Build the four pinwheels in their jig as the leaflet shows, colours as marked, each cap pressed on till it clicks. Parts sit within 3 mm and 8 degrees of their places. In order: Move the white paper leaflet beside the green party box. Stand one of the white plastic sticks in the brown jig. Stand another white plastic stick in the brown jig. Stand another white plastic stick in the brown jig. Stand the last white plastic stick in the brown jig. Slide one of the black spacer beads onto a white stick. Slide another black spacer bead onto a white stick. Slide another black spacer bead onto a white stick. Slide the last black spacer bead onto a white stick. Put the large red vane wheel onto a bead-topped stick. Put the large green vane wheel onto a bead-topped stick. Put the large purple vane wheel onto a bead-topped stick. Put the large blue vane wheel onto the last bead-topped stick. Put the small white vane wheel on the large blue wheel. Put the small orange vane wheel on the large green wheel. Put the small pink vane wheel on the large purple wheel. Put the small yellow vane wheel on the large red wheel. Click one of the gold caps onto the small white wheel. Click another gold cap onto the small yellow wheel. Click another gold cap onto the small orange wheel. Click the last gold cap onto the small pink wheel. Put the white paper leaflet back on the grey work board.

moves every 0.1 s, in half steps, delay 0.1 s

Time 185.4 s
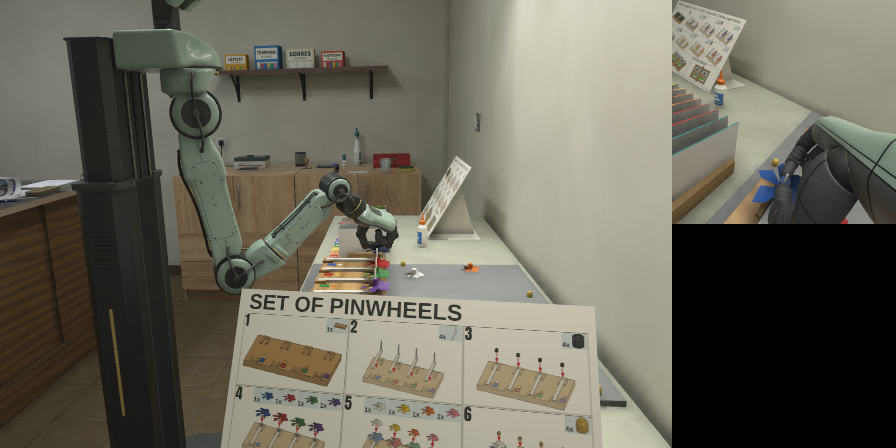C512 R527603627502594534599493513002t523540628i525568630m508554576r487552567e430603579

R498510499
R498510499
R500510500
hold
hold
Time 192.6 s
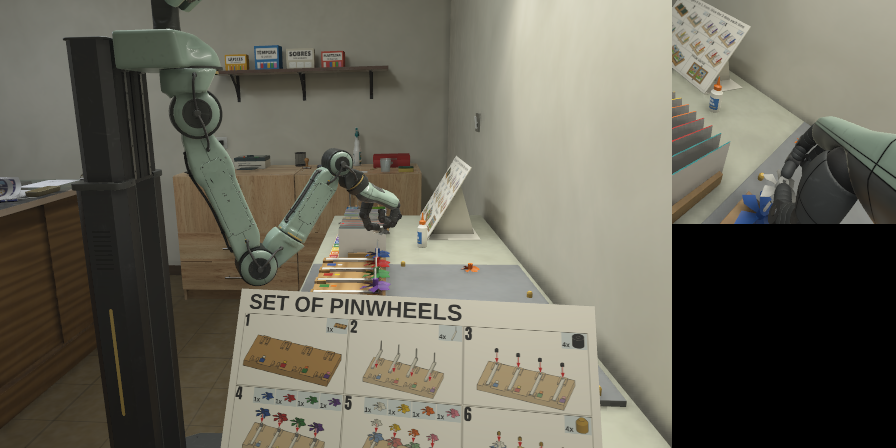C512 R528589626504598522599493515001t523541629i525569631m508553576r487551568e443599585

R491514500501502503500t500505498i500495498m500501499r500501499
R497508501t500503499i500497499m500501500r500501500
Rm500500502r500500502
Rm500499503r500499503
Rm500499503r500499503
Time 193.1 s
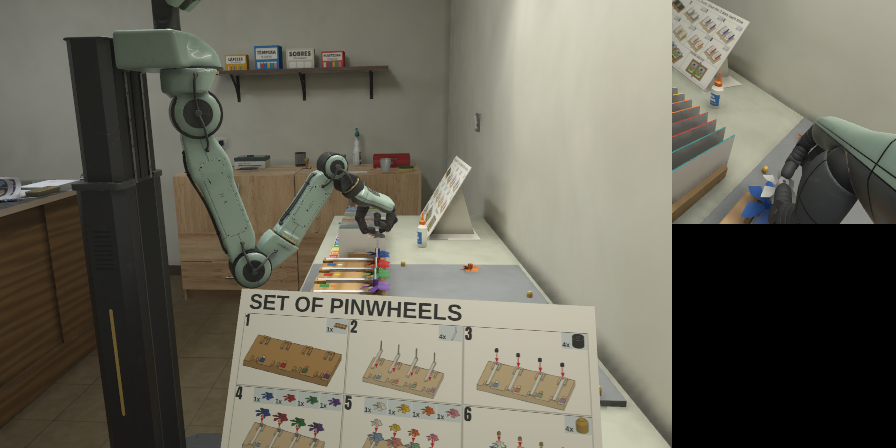C512 R526591626504597522599493513001t522541629i524569631m508554577r487551569e439600584

Rm500500502
R501502498
R503506499
R503508499
R500510500
R500510500
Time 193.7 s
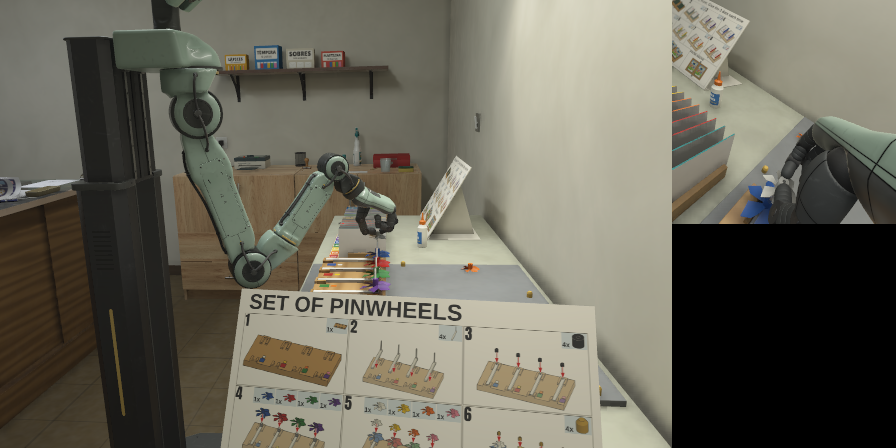C512 R527592626503597522599494513001t522541629i524569631m508553580r487551571e439600584

R500510500
R500510500
R500512500
R500512500
R500510500
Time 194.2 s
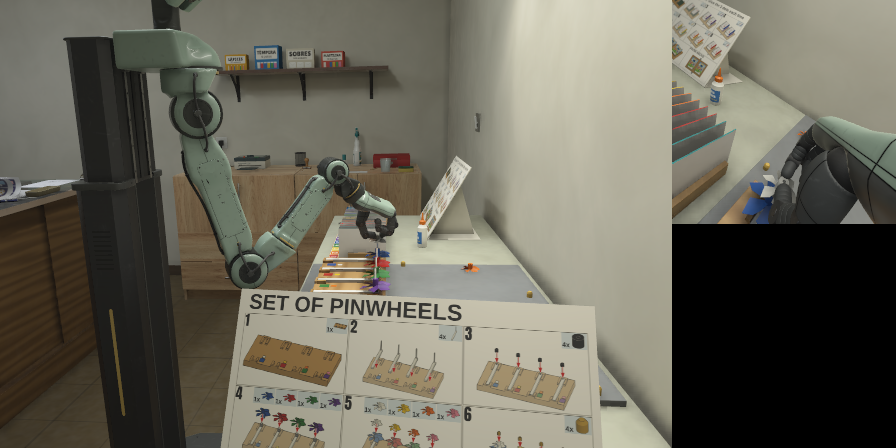C512 R527595626503597522599494513001t522541629i524569631m508553580r487551571e437601583

R500508500
R500510500
R500512500
R500510500
R500510500
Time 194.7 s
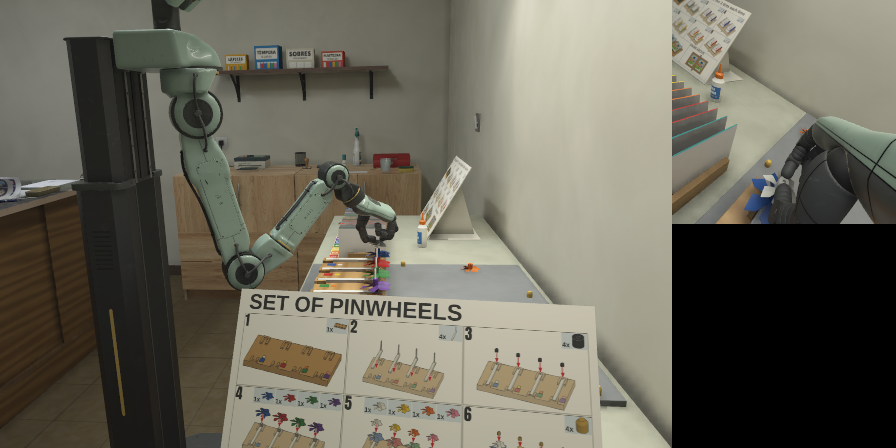C512 R527598626503597522599494513001t522541629i524569631m508553580r487551571e435602582

R500510500
hold
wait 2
R500500500t500501499i500498499
Rt500501500i500499500
Rt500499500i500501500
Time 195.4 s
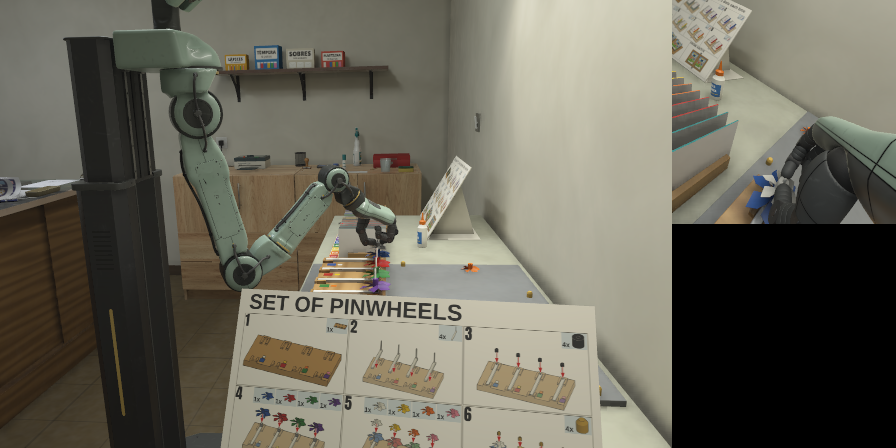C512 R527600626503597522599494513001t522540629i524569631m508553580r487551571e433602582

hold
Rt500499500i500501500
R500498500t500499500i500502500
R500492500t500495500i499506500
R501484498t500493500i499508499m500499505r500499504
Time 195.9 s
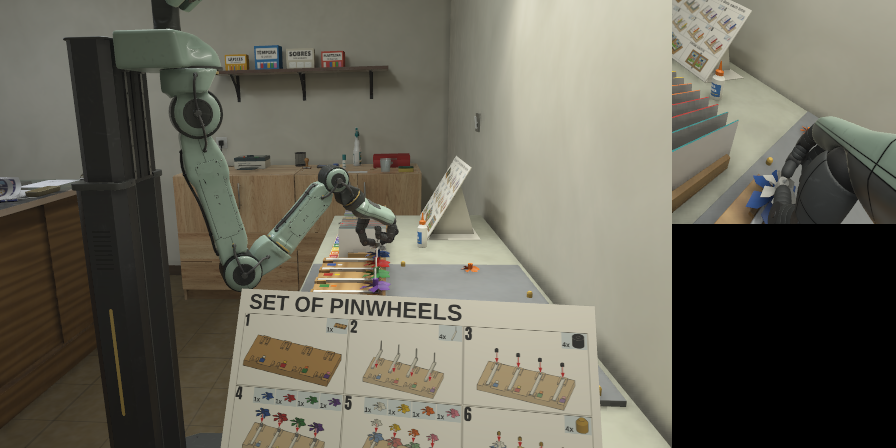C512 R527600626503597522599494513004t522539629i524571631m508553580r487551571e433602582

R505472498t500495500m500500507r500499506
R511464497500502500500t500499500m500500507r500499506
R527470496500506500500m500500505r500499505
R545480492500510500500
R566492490500512500500m500500502
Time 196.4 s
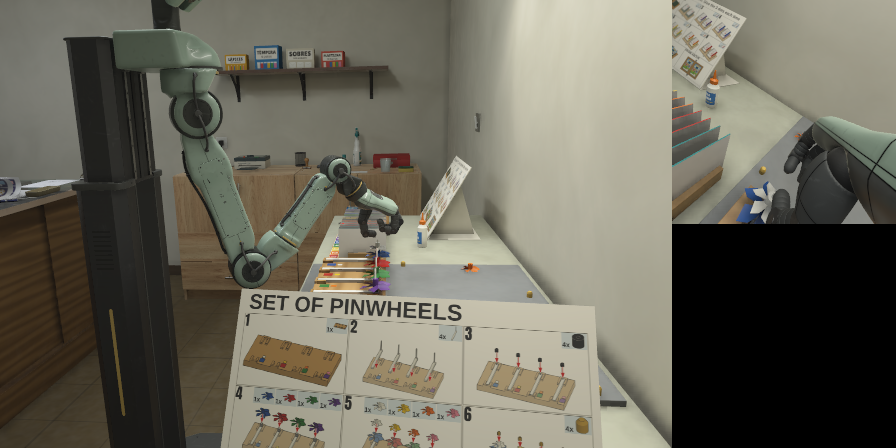C512 R530593625504597522599493511013t522534629i523579631m508553587r487549577e440600584

R583502490498516499500i500499500r500500501
R594512489498518499500
R600518490500520500500
R603522489501520498500
R603524489499520497500
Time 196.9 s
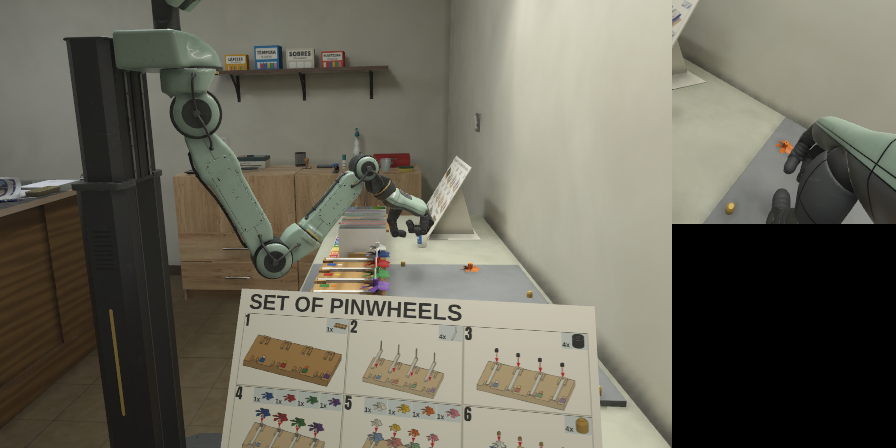C512 R553594622506598521600495496012t522534629i523578631m508553589r487549580e455595587

R601524489499520497500
R600524490499520497500
R595524492500520496500
R586524492500518496500
R569524494499514497500
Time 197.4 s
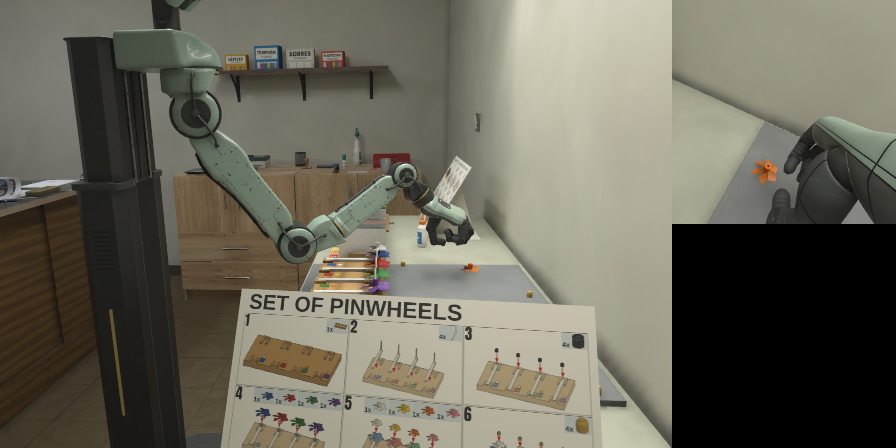C512 R581601619510598519597495478012t522534629i523578631m508553589r487549580e470586590

R553524499499510497500
R532520504
R513516505499504497500
R503510504499502497500
hold
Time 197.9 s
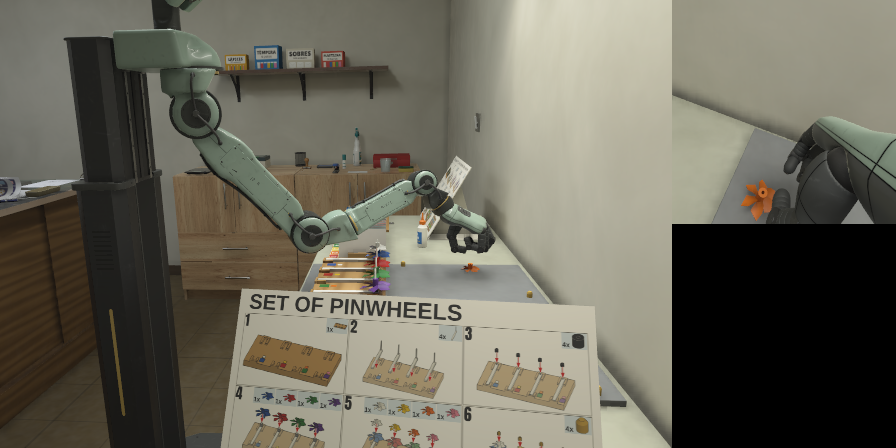C512 R593606619512598518595494470012t522534629i523578631m508553589r487549580e477580592

hold
hold
R501506503
R500512504
R501522507
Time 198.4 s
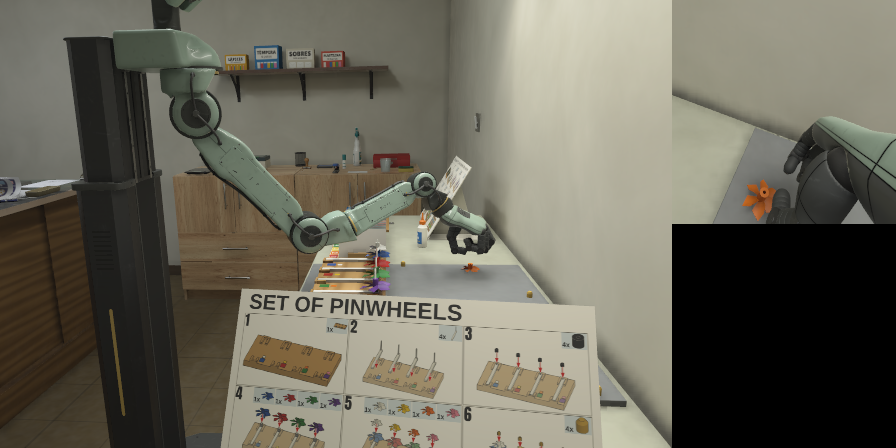C512 R593607619513598518595493470012t522534629i523578631m508553589r487549580e477580592

R504530509
R503532511
R502528510t500502500i500498500
R502524508t500501500i500499500
R502518505t500503499i500497499m500500499r500500499
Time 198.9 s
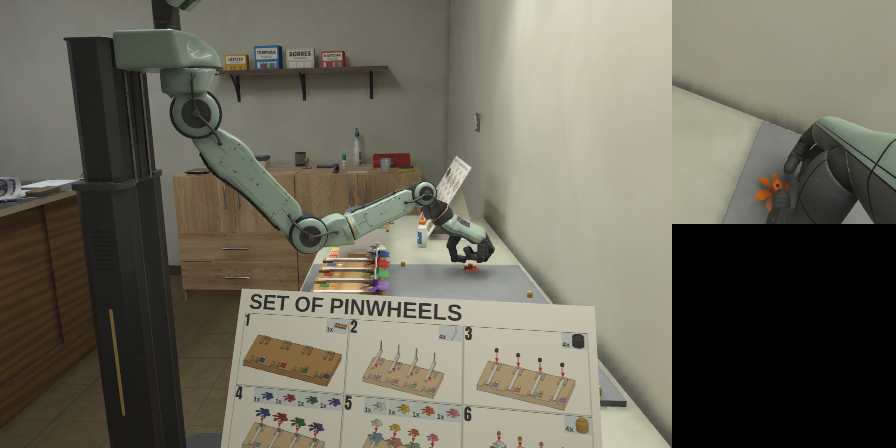C512 R594615622512598518595493470012t522534629i523578631m508553589r487549580e476581593

R503512504t500502500i500497500m500500501r500499500
R501508503t500504500i501495500
Ri500496500m500500501r500500501
Rt500503500i501495500
Ri500495500
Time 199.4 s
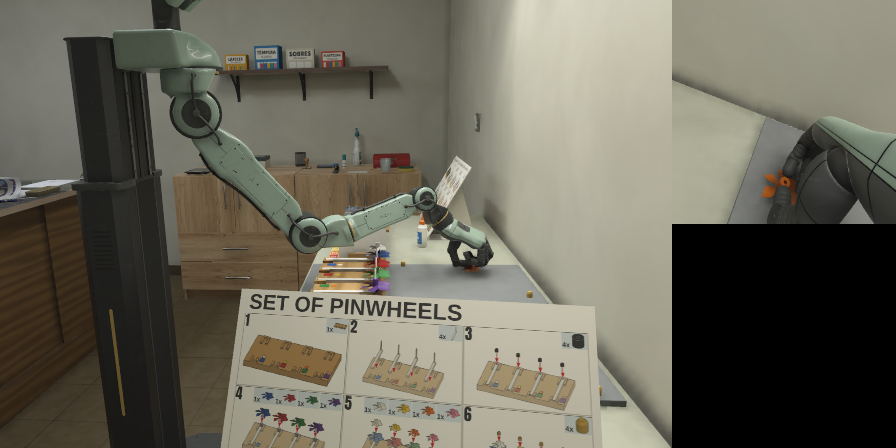C512 R594618623513598518595493470005t522538629i524573631m508553590r487548580e476581593

Rt500502500i501495500
Rt500498500i500499500
Rt500501499i500498499m500500499r500500499
R500500500t501503498i501497498m500499496r500500496
R500492500t501505497i501496497
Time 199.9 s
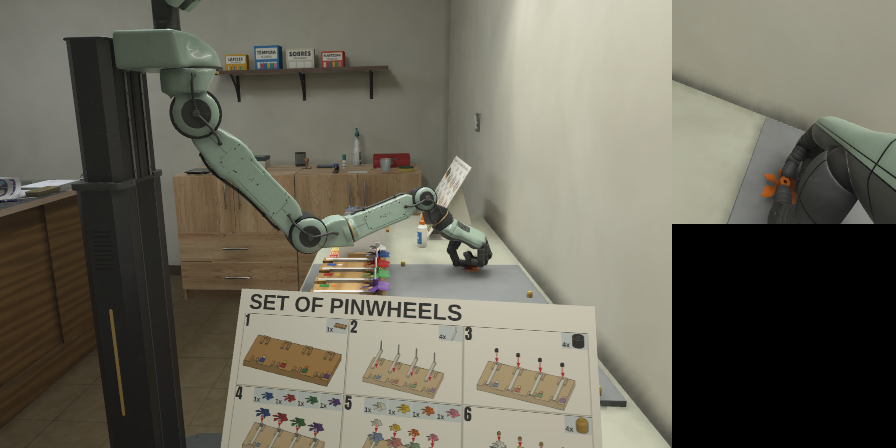C512 R594618623513598518595493470002t522539628i524569631m508553589r487548580e476581593

R498482499500498500500t501505498m500500496r500500496
R490470497t500506498i500495498m500500496r500500497
R478462490500498500500m500500496r500500497
R458460482500496500500m500500496r500500497
R439462474498492499500m500500496r500501497
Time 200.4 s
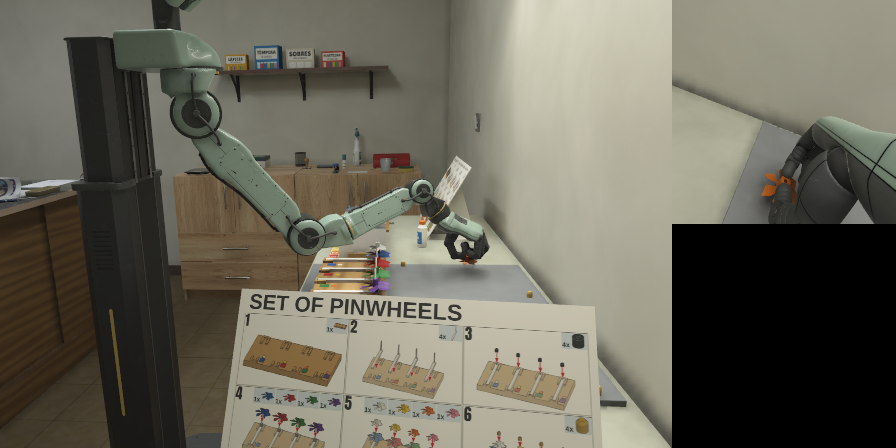C512 R591611622513598518596493472000t522541628i524568630m508552583r487548574e475582593

R422466467497490501500m500500496r500501497
R413468460499488502500
R407470457499488502500m500501497r500501497
R405472456499488502500
R406474452498486504500
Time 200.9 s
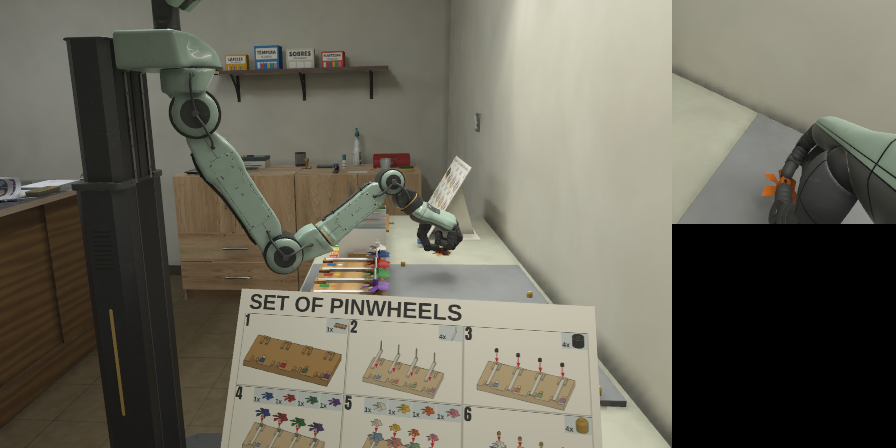C512 R568601612512598518598491481000t522541628i524568630m508553577r487550569e461592586

R408476448500484504500m500501499r500502498
R412474444501484503500
R414472440501482503500
R418472438501482503500
R419472436500482504500
